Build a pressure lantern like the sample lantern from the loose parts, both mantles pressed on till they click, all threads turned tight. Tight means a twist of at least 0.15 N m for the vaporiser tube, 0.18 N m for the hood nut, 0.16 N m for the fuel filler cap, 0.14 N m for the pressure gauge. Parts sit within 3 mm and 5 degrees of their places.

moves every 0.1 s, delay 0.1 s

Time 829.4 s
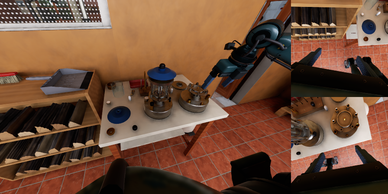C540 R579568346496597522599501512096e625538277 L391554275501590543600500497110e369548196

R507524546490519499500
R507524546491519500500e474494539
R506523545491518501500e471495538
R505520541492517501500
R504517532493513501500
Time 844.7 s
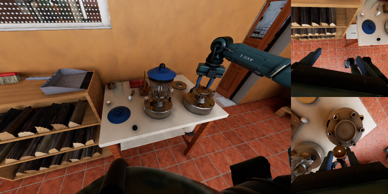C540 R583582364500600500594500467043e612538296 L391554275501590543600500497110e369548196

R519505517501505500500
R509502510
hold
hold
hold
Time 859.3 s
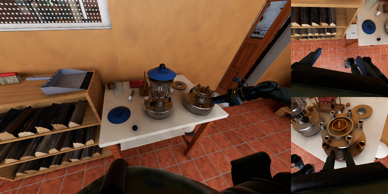C540 R600603356444570544562501578029e631545259 L391554275501591542600500497110e369548196

R500504500
hold
hold
R501504500499511499500
R502503501499523499500e503506479
R502503500499528500500
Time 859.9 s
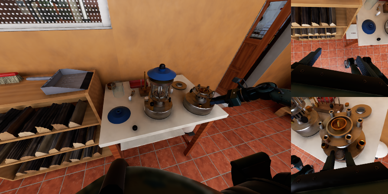C540 R600603356450571550570500571029e631546255 L391554275501590543600500497110e369549196

R502503500499528501500
R501503500499527500500
R501503500499525500500
R501503500499524501500e500500497
R501502500500525500500
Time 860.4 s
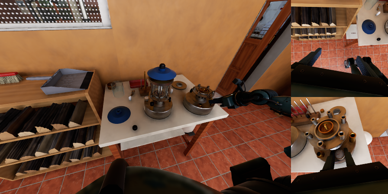C540 R601603357479571567596500530029e632545250 L391554275501591543600500497110e369548196

R501500501501521500500
R501500501501511501500
hold
R500500500
hold
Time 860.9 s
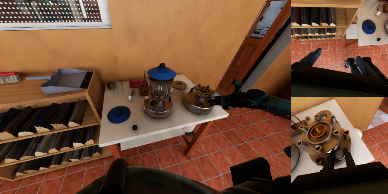C540 R601603356495571571600500506029e632545250 L391553275501591542600500497110e369548196

R500499500
R500498500
R499497500
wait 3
R500499500500507501500
R500500500500515501500
R500500500500519501500
R500500500500518501500
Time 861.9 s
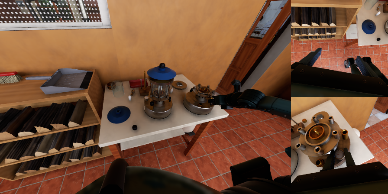C540 R601603357506571571600500492029e631545254 L391553275501591542600500497110e369548196

R500500500500511501500
hold
hold
R499500500500500500510
hold
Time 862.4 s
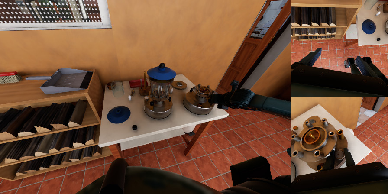C540 R602603357515571569598500479029e631545256 L391553275501591542600500497110e369548196

hold
R500502499500500501500
R501502499500498501500
R500501500499485500500
R499500500499472500500
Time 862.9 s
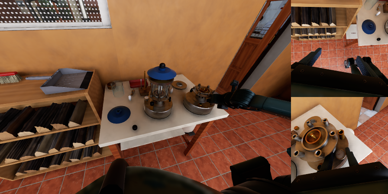C540 R601603357512571570598501483039e631545254 L391553275501591542600500497110e369548196

R499499500500470500500
R499499500501474500500
R498499500501477500500e501493498
R498499500500477500500
R499499500500476500500
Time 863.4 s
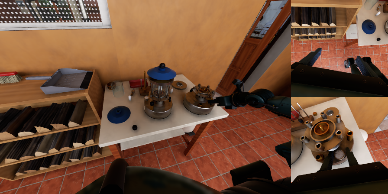C540 R601603357478571567595501530039e632543250 L391554275501590543600500497110e369548196

R498500499500476500500
R497500499501474500500
R497500499501468500500
R497499498500463500500
R497498498500462500500
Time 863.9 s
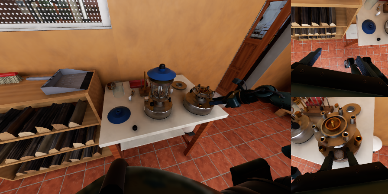C540 R600604356448571547568501573039e631544260 L391554275501590543600500497110e369548196

R497499498501462500500
R497500498501462500500
R498500498501469500500
R499500499500483500500
hold
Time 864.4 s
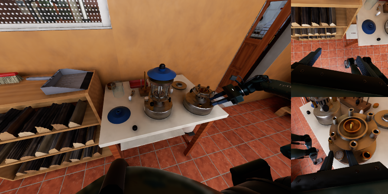C540 R599603355429570508512500599039e623544280 L391554275501591542600500497110e369548196

hold
R500500500
R500500500500501500479
hold
hold
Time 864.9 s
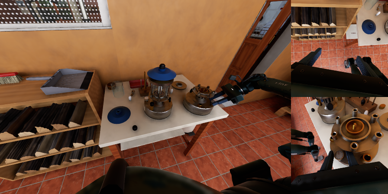C540 R599603355429570507511501599030e623544280 L391554275501590543600500497110e369548196

hold
R501500503501507499500
R502500504500522499500
R502501504500534500500
R503501504500538500500
